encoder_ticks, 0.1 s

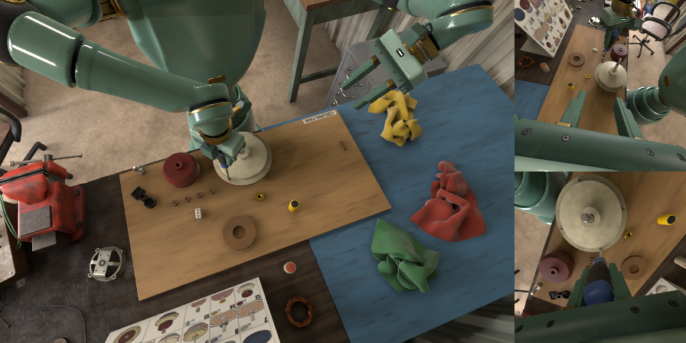R joints 128 15 -125 98 137 -73 137, 481 -64 217, 1 0 -100, 76 65 1, 29. L joints 84 57 -51 92 155 -109 -16, 501 237 359, -1 -71 -70, -100 1 0, 45. Torso joints 293. Base. Camera 770 -78 801, -36 13 -93, 34 94 0
3504,2214,628,3160,3609,1212,3612,29,3007,2697,1467,3095,3817,805,1869,45,293,0,0,2048

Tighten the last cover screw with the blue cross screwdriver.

3544,2172,561,3148,3665,1270,3862,19,3007,2697,1467,3094,3817,804,1869,45,293,0,0,2048
